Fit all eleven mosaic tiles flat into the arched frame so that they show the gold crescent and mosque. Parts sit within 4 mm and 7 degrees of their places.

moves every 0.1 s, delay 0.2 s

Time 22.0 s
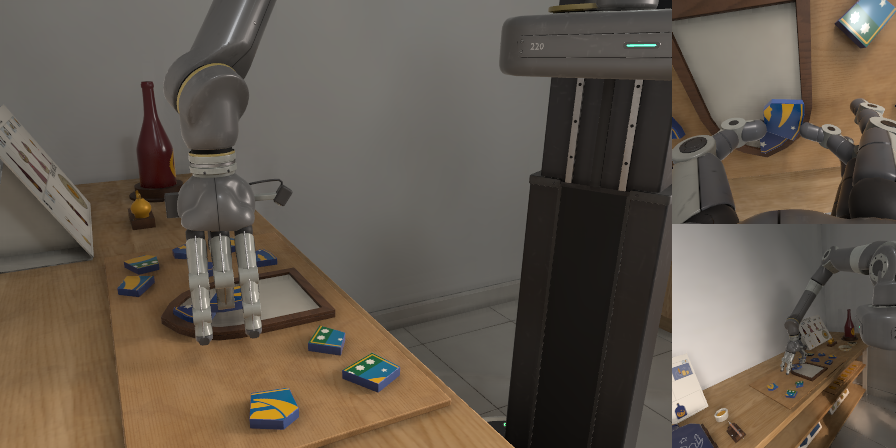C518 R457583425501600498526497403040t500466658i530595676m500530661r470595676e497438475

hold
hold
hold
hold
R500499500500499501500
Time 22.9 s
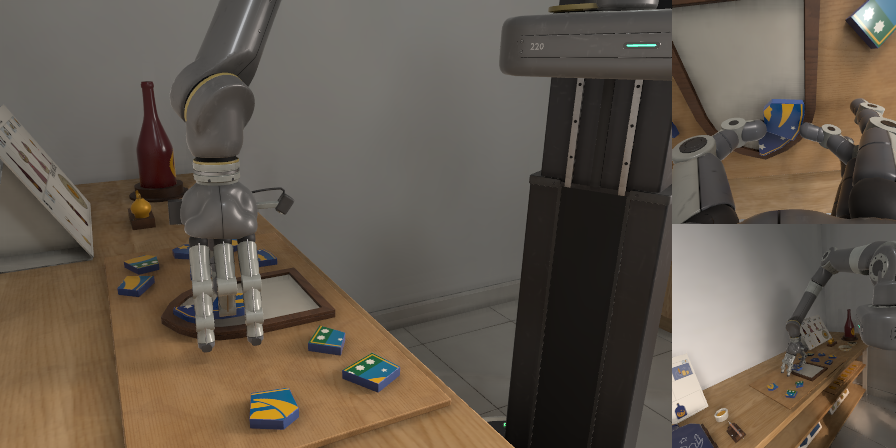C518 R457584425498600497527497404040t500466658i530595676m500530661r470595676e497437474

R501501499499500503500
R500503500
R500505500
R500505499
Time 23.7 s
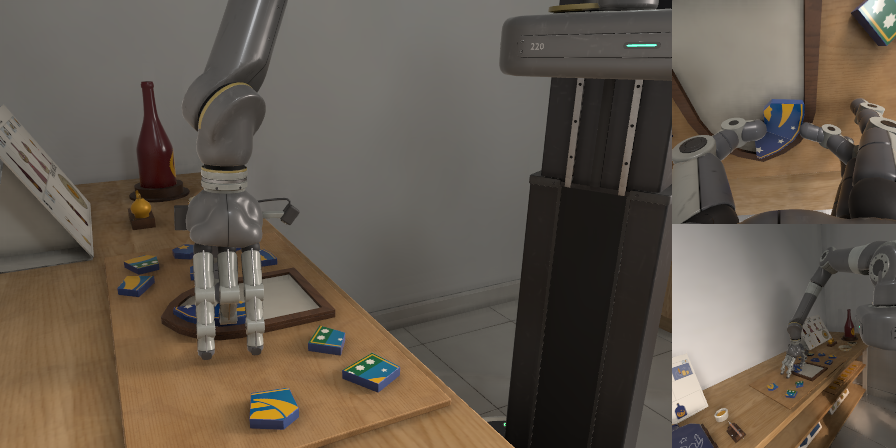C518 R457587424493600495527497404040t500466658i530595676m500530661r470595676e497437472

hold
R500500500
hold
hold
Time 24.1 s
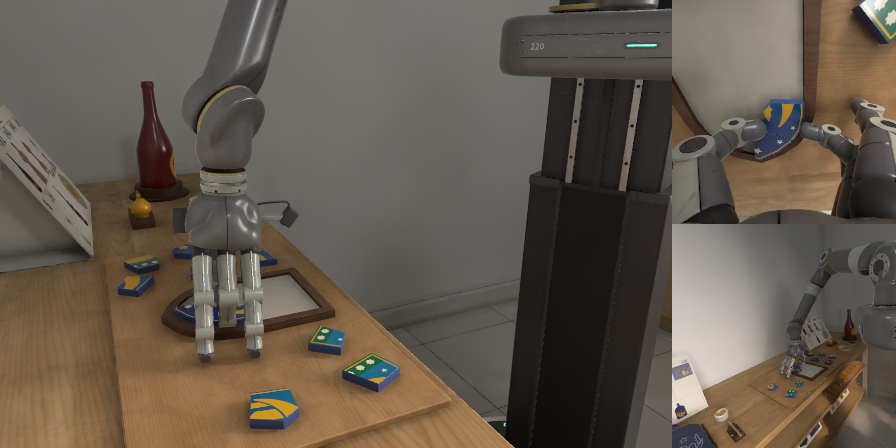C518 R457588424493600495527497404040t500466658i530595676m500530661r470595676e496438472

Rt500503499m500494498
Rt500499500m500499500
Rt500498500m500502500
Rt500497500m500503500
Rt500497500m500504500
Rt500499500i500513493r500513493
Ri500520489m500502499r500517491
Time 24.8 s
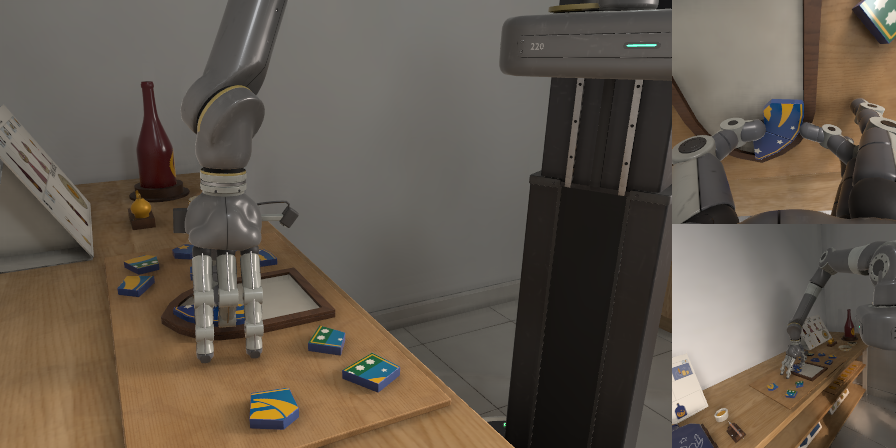C518 R457588424493600495527497404044t500464658i530595676m500531661r470595676e496438472

Ri500520488r500521487
Ri500518488m500500499r500516489
Rt500501500i500512491r500513490
Rr500509493
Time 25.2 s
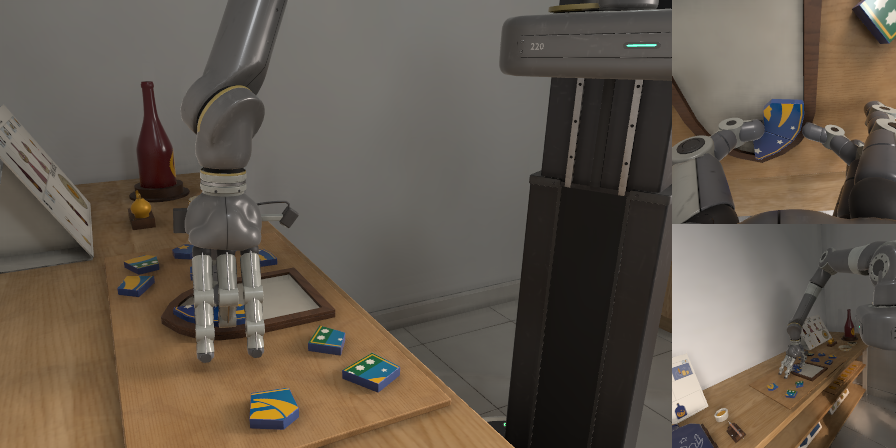C518 R457588424493600495527497404047t500463658i530612667m500534660r470610668e496438472

R500498500t500500501i500503497m500499500r500505495
R500495500t500502500i500500499m500496499r500501499e501499504
R500490501i500501499m500497500r500501499
R499485503t500501499
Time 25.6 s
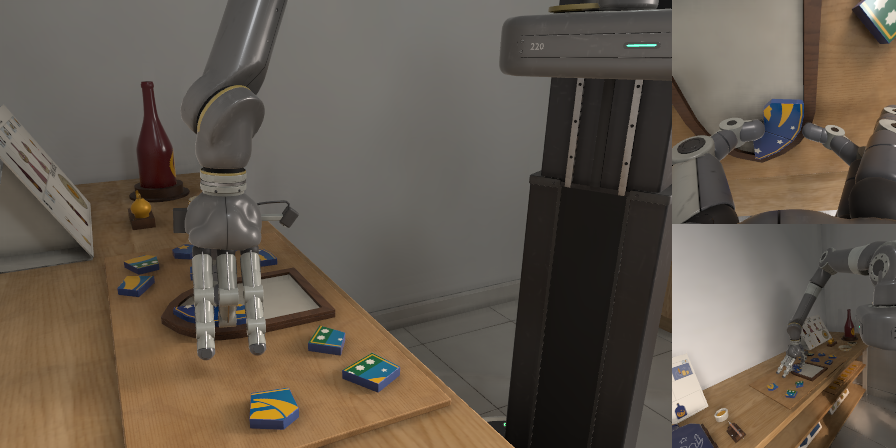C518 R457587424493600495527497404046t500464658i530623658m500533660r470624658e496438472

R496484509500497499500t500503498i500502498m500496499r500501499
R492486519500493499500t500500499i500504496m500499500r500503497
R486490532501490498500t500502500i500504496m500500501r500503497
R481495543501487498500i500505496m500502501r500505496
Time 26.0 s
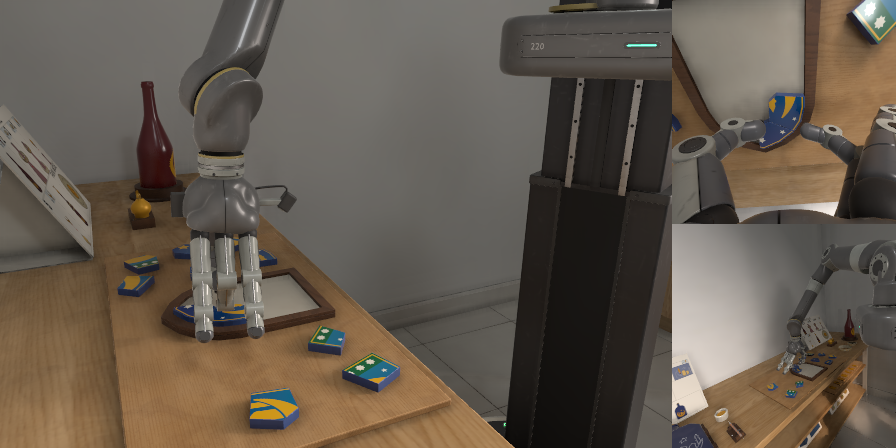C518 R456581426494600495531497405040t500466658i530621661m500529659r470621660e499433478

R478499551501485498500i500503497e508515537
R477500555501483498500i500504496r500503497
R477502554501483498500i500502498
R478505549501484498500
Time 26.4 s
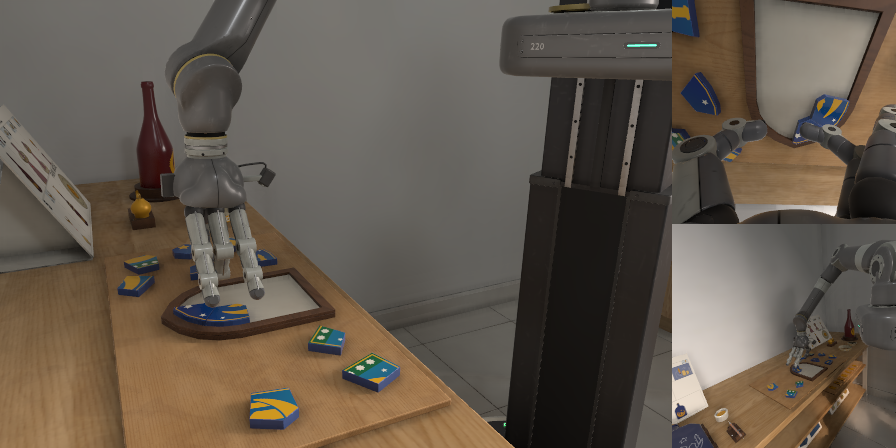C518 R447579447498600496550498413040t500467658i530623659m500531660r470624657e503438493

R482509541502487498500
R487513530502491499500
R492513518501495500500
R497509507501498501500
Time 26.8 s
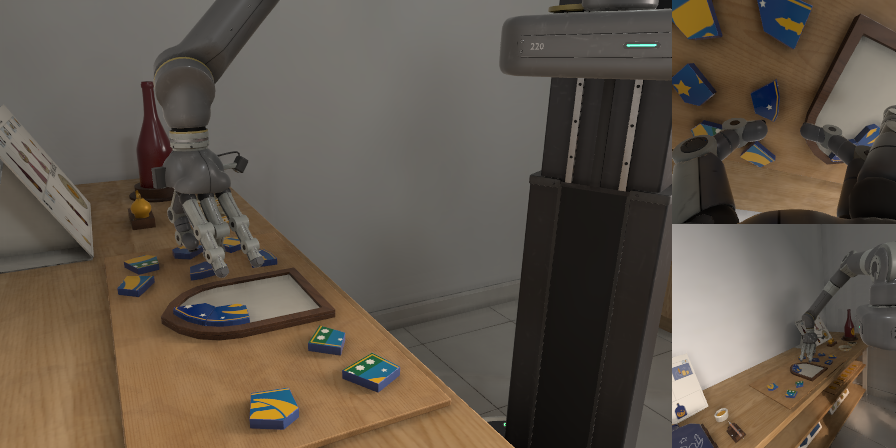C518 R440581466502600497567496426040t500467658i530625657m500531660r470625657e504445498

R499504501
hold
R500500500500500500500
hold
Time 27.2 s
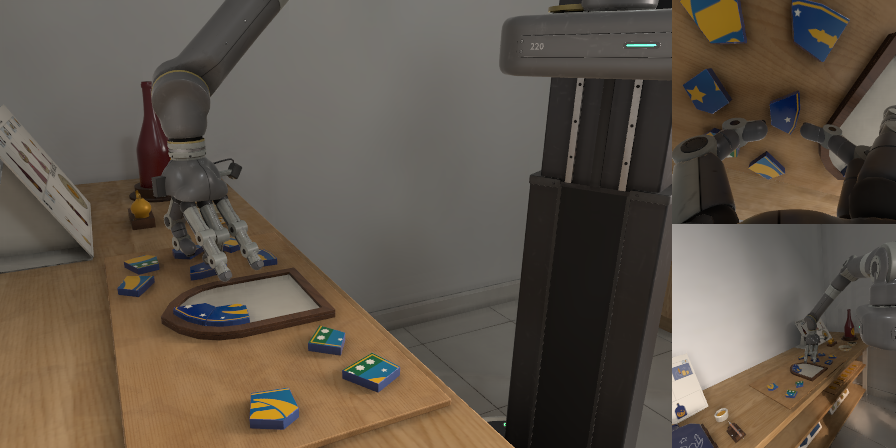C518 R438585470502600498570497429040t500467658i530625657m500531660r470625657e504449499

hold
hold
R500503500
R501505500
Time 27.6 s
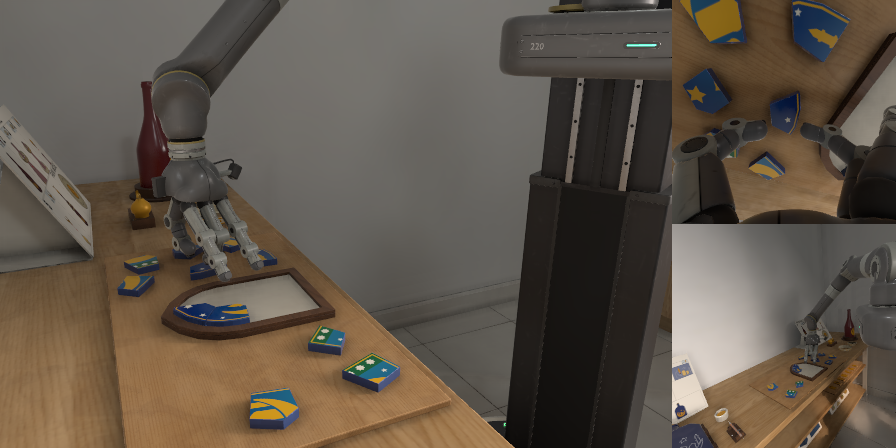C518 R438585471502600498570497429040t500467658i530625657m500531660r470625657e504449499

R501507499
R501507499e500506501
R500507500e500508502
R500507500
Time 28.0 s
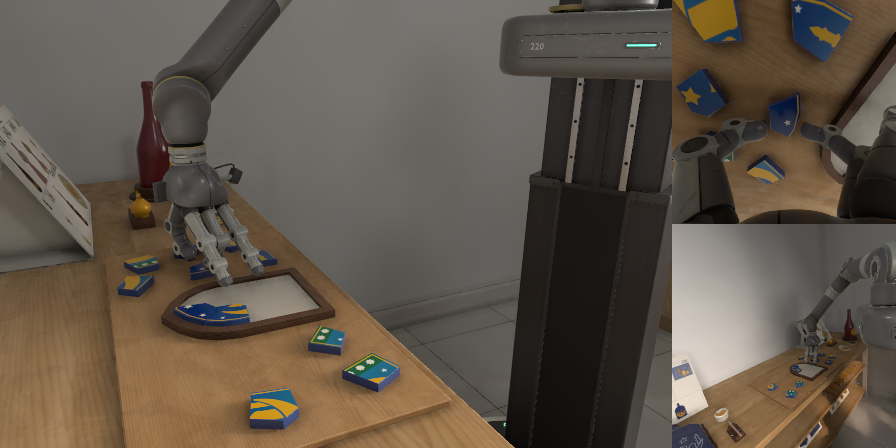C518 R438588470502600498570497429040t500467658i530625657m500531660r470625657e503451499

R500505500
R500502500
hold
hold
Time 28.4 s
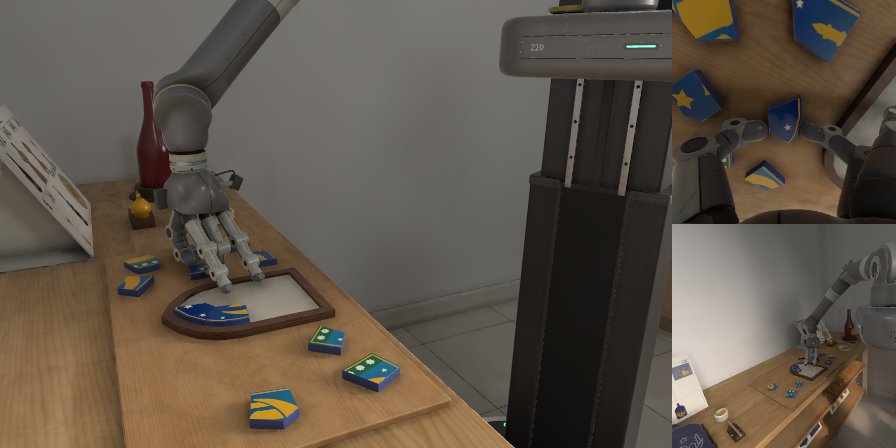C518 R438590470502600498570497429040t500467658i530625657m500531660r470625657e503453499

Rt500505500m500495500
hold
Rt500505500m500495500
Rt500503500m500495500
Rt500500499i500499501m500497498r500499501
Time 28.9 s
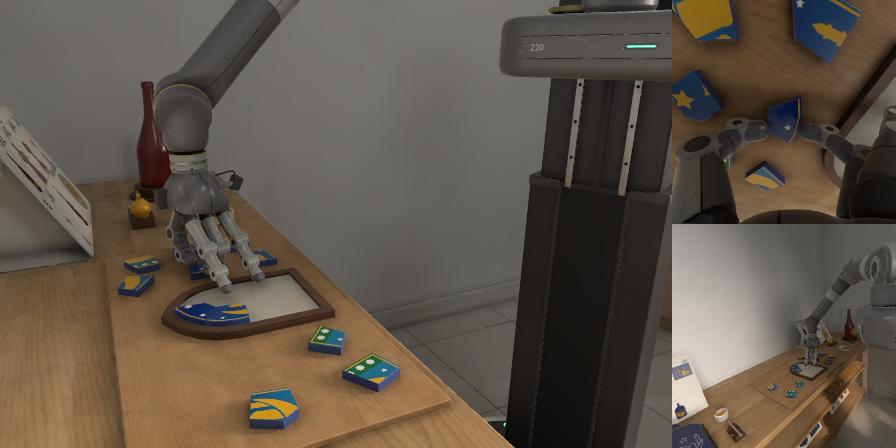C518 R438590470502600498570497429033t500471658i530625657m500527661r470625657e503453499

Rt500501498i500494505m500494497r500494505
Ri500493506m500495497r500493506
Rt500503498i500493506m500495498r500493506
Rt500504499i500492506m500494498r500492506
Rt500505499i500492506m500493498r500492506
Ri500492506r500492506
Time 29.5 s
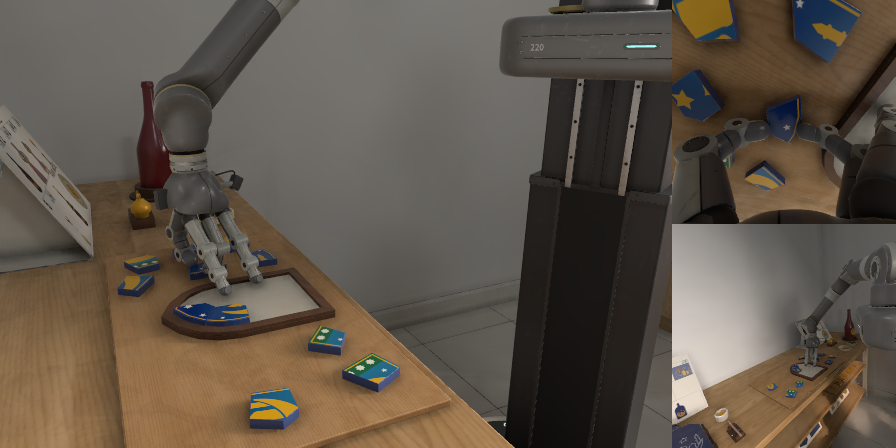C518 R438590470502600498570497429033t500470657i530619662m500526660r470619662e503453499

Rt500505498i500505496r500505496
Rm500492497r500506496
Ri500506496
Ri500505496r500505496
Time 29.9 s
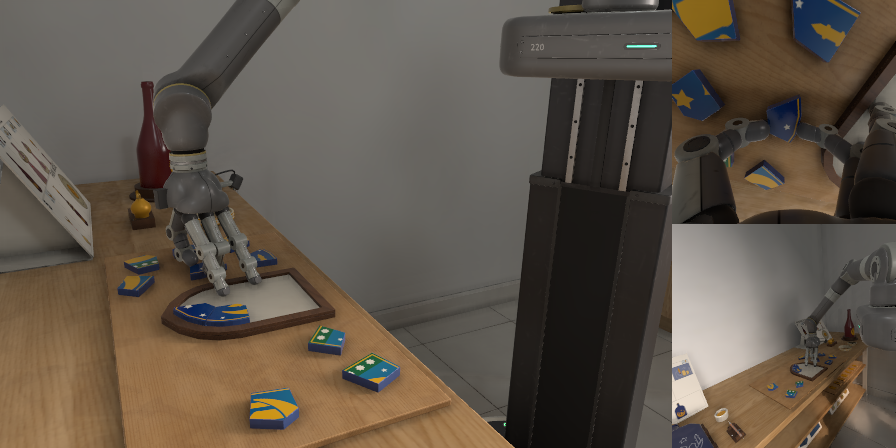C518 R438590470502600498570497429032t500470658i530616664m500526660r470616664e503454499

Ri500505495r500504496
Ri500502498r500503497
hold
hold
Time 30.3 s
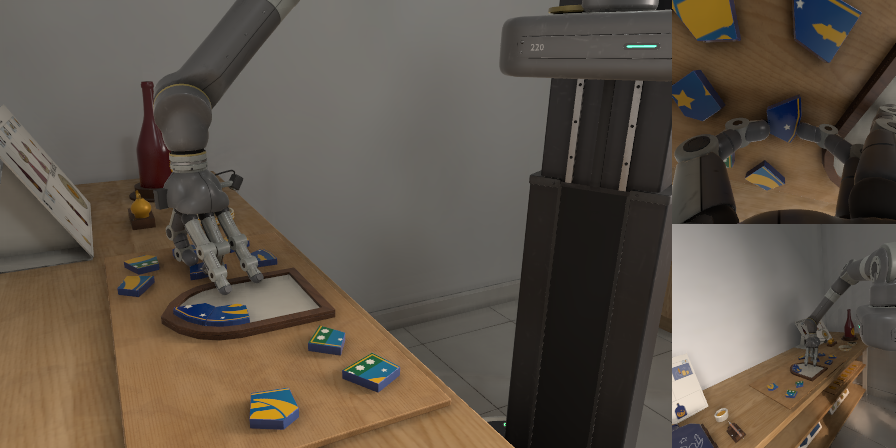C518 R438590470502600498570497429032t500470658i530621661m500526660r470621660e503453499

hold
hold
R500497500
R500492500
R500485500
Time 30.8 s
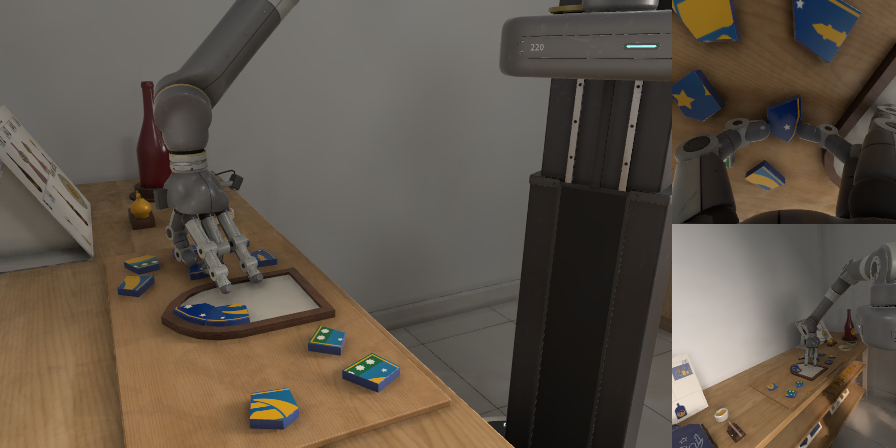C518 R438590470502600498570497429032t500470658i530620661m500526660r470623658e503453499

R501480499500501500500
R501480497500505500500
R501483495500511500500
R502489491500522499500
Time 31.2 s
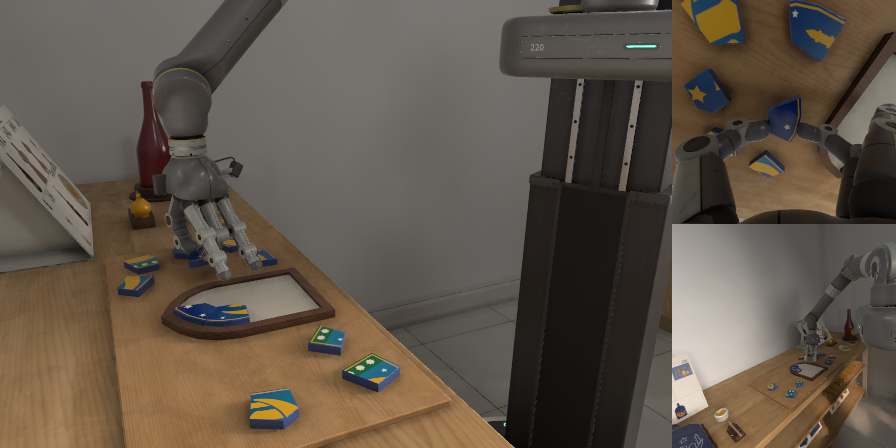C518 R438582470501600498568498427032t500470658i530620661m500526660r470623658e504446500

R504495486500532499500
R505499482500540500500e492483475
R505500481500545500500e489474457
R504499480500546500500e490475453
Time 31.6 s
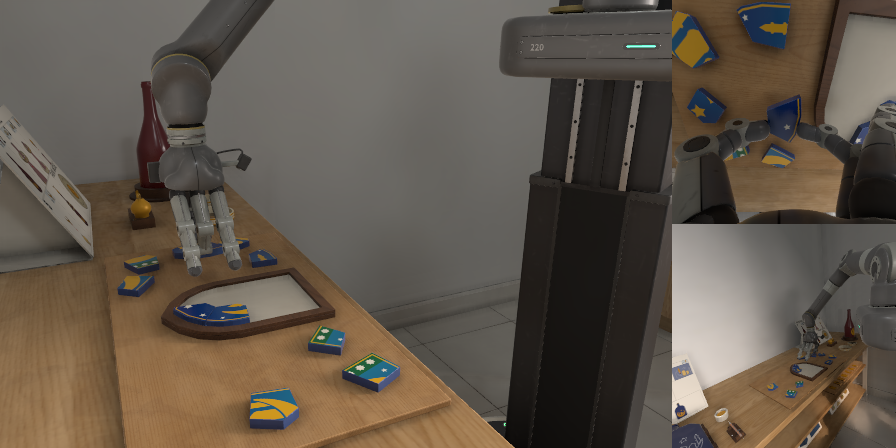C518 R439579465501600497535497407032t500470658i530620661m500526660r470623658e504442497

R504498481500545500500e493483461
R505499481500546499500e496488469
R505499481500547500500e497489470
R505500480500546500500e497491469
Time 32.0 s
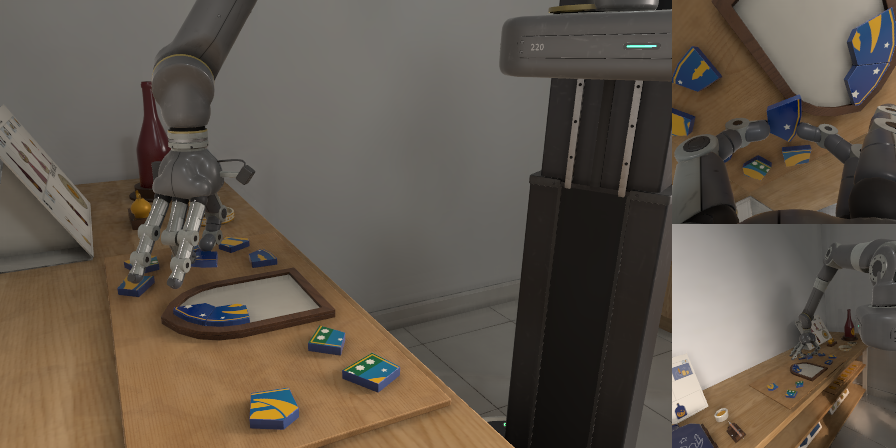C518 R441579456499600497465497406032t500470658i530620661m500526660r470623658e500433479

R505500479500546500500e498492467
R505500480500547500500e499493466
R505500480500546499500e500495466
R505501482500539500500e500498470
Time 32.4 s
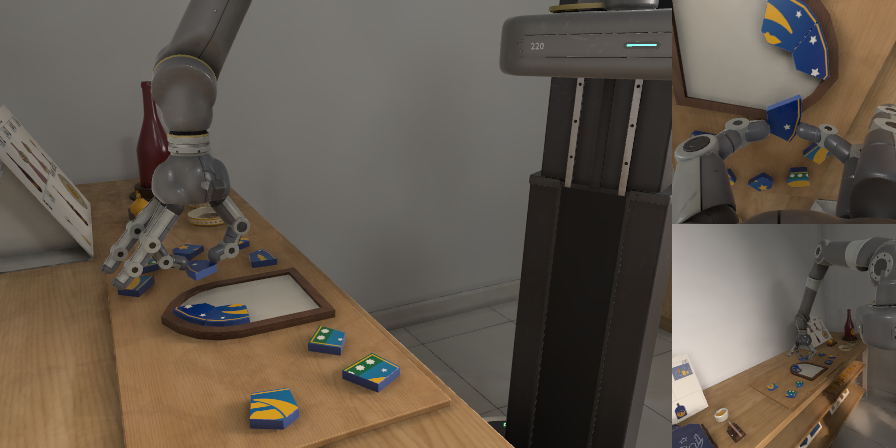C518 R443579446497600499407497463032t500470658i530620661m500526660r470623658e498428461

R504503486501531500500e500501476
R502507492500520500500e499505484
R501511495500510500500e498507491
R500509498500504500500
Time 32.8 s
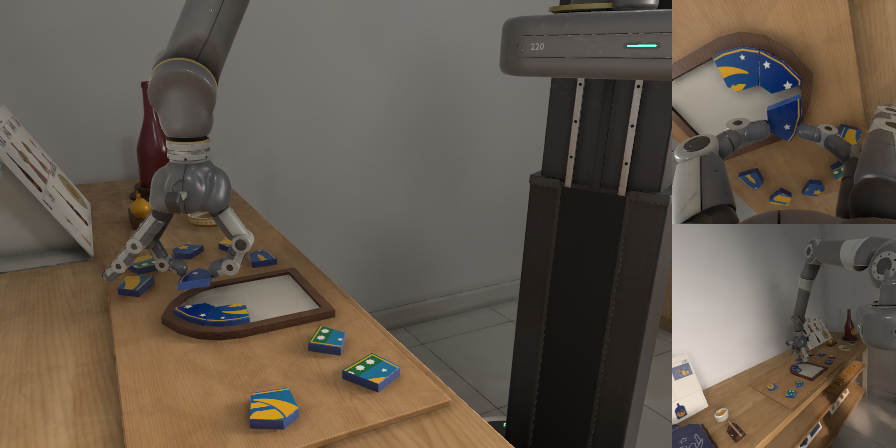C518 R445581440498600500401498511032t500470658i530620661m500526660r470623658e498428450

R500506499
R501503500500500500500
hold
hold
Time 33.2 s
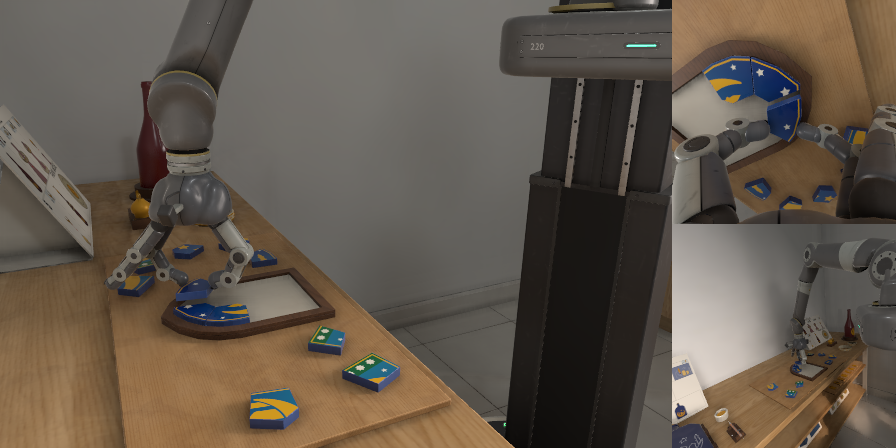C518 R445584440498600500401498515032t500470658i530620661m500526660r470623658e497430449

hold
hold
R500500500501500500500
R500501500503500500500
R501502500503499500500
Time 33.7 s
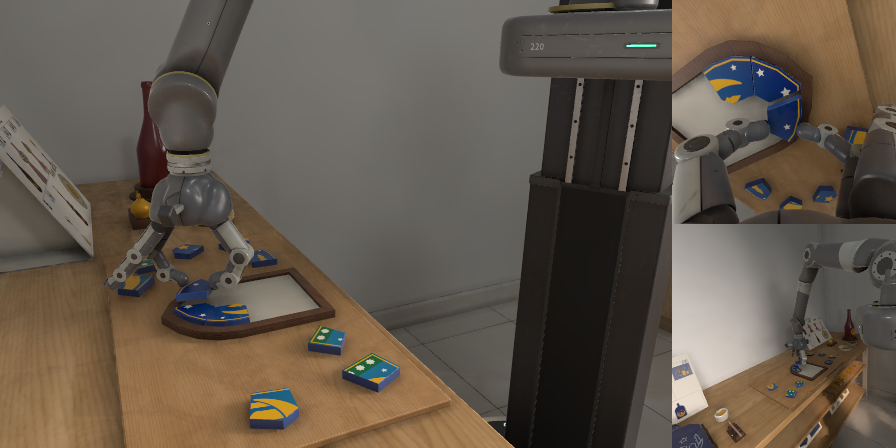C518 R445584440498600501401498515032t500470658i530620661m500526660r470623658e497431449

R501503500
R500504500
R499505500
R499505499
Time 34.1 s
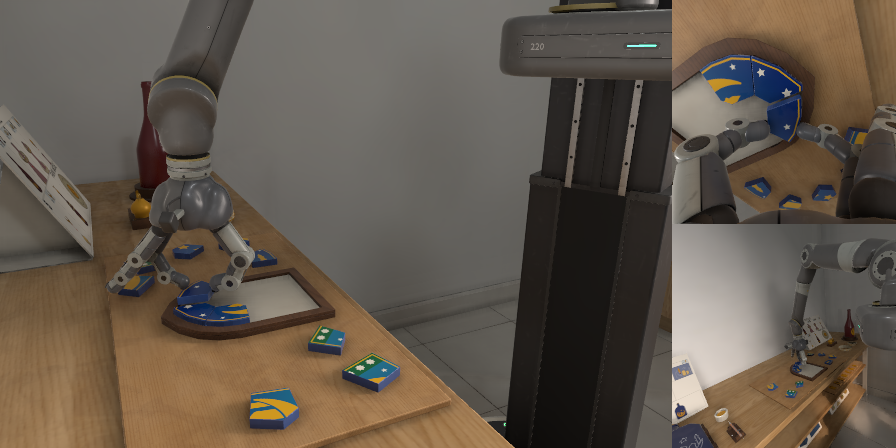C518 R445585440498600504401497514032t500470658i530620661m500526660r470623658e497431446

R499505499
R498504499
R498503499
hold
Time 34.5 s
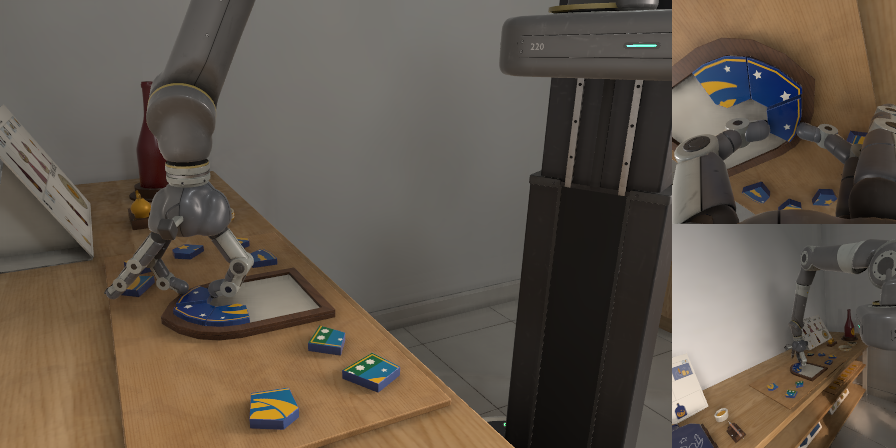C518 R444588440498600504401497514032t500470658i530620661m500526660r470623658e496433445

R500500500
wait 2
Rt500502499i500501499m500496499
Rt500500499i500501500m500499500
Rt500498500m500502500
Rt500497500i500501499m500503500
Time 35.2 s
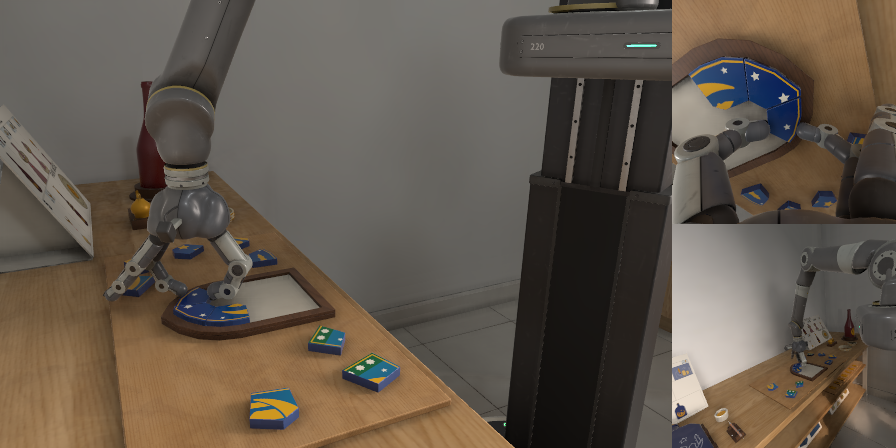C518 R444588439498600504401497514032t500470658i530619662m500526660r470623658e496434445

Ri500500501
Rt500499500i500502499m500502500
Ri500503498r500501499
Ri500504497
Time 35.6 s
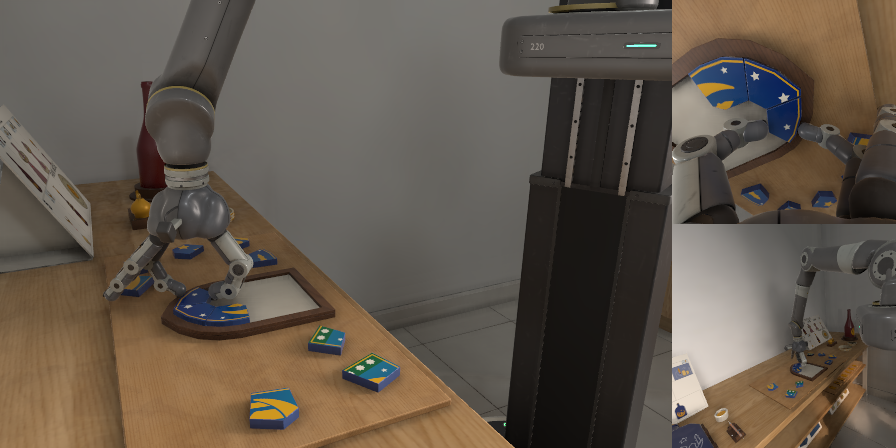C518 R444588439498600504401497514037t500468658i530620661m500529660r470623658e496434445

hold
Ri500502498
hold
R500498500t500498500m500502500r500501500
R500495500
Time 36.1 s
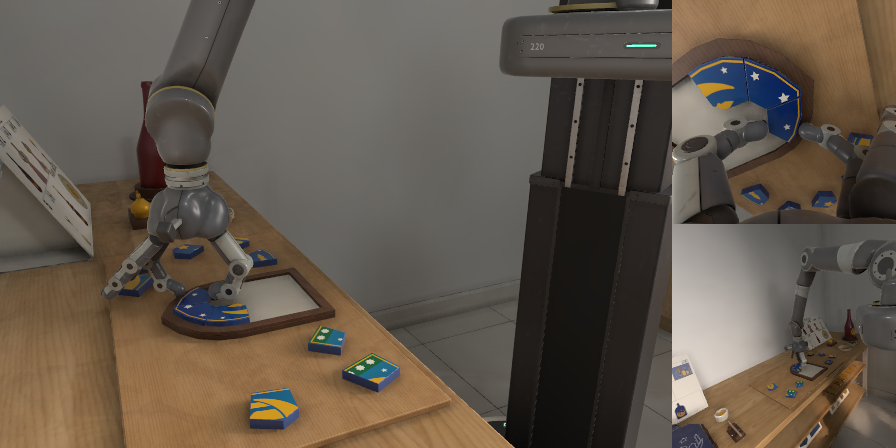C518 R444588439498600504401497514037t500468658i530623658m500529660r470624657e496434445

R499490500m500502500
R498485501
R493483504500499500500
R484485509500498500500
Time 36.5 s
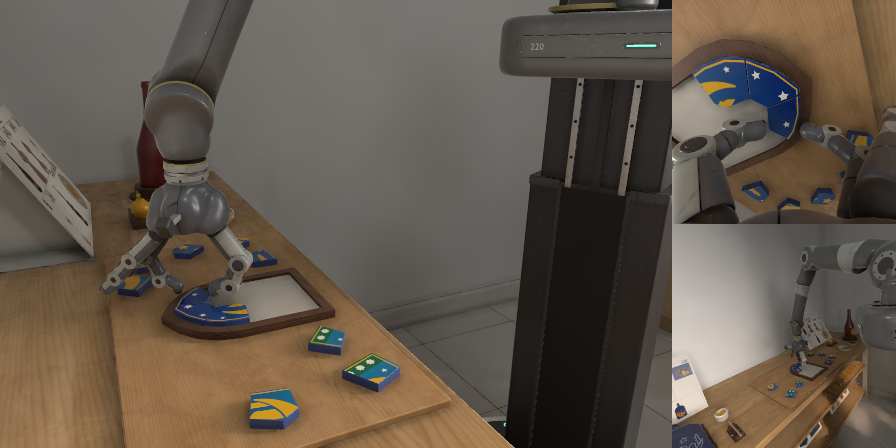C518 R443585439497600504401497514041t500467657i530624657m500531660r470625657e497431445

R472489514499497499500
R461495519498495499500
R456501523498495500500
R457505522499495501500
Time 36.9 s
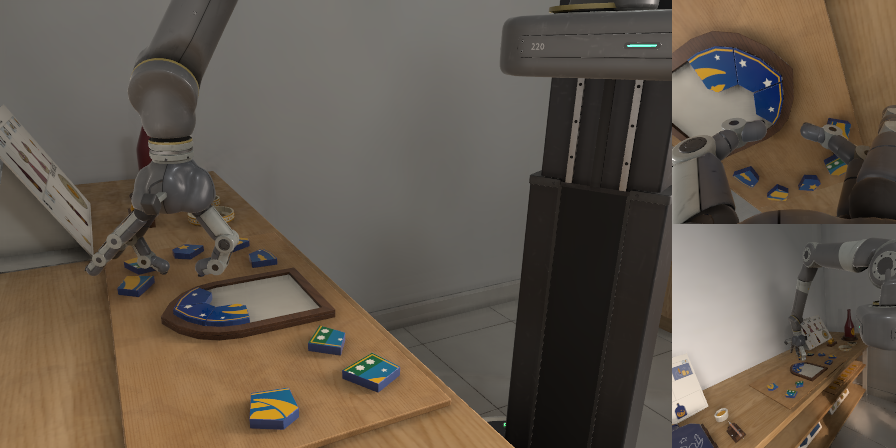C518 R434579444498600503401498510041t500466657i530624657m500531660r470625657e496434452

R463509518499496501500
R473512512499497501500
R485513508
R494509503
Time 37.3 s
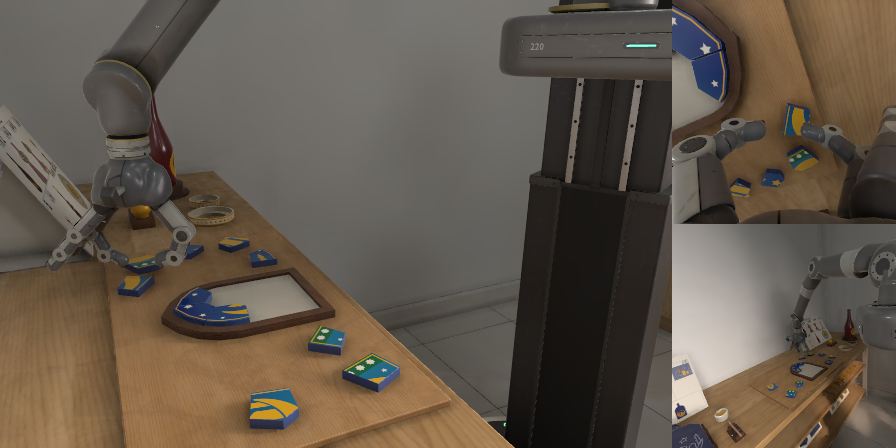C518 R417582453498600500400498503041t500466657i530624657m500531660r470625657e492450458

R498505500500500501500
hold
hold
hold
